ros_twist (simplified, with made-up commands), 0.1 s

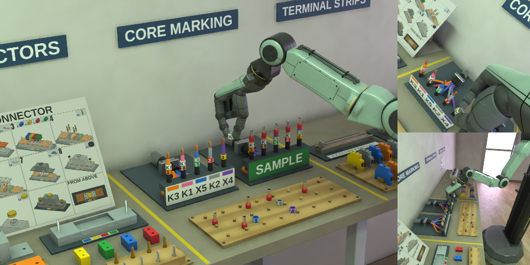R 684 165 175, -1 4 -100, 99 12 -1, 1, tips 19 42 148, 21 70 150, 8 54 76, -13 52 67. Base. Camera -478 1261 804, 71 -60 -37, -65 -76 -3

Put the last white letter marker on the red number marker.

twist: {linear: {x: 0.142, y: 0.073, z: -0.020}, angular: {x: -0.04, y: 0.00, z: -0.19}}
gripper: {position: 0.000}
thumb: {thumb_x: 0.000, thumb_y: 0.000, thumb_z: 0.000}
index: {index_x: 0.000, index_y: 0.000, index_z: 0.000}
middle: {middle_x: 0.000, middle_y: 0.000, middle_z: 0.000}
ring: {ring_x: 0.000, ring_y: 0.000, ring_z: 0.000}
cmd_vel: {linear: {x: 0.000, y: 0.000}, angular: {z: 0.00}}
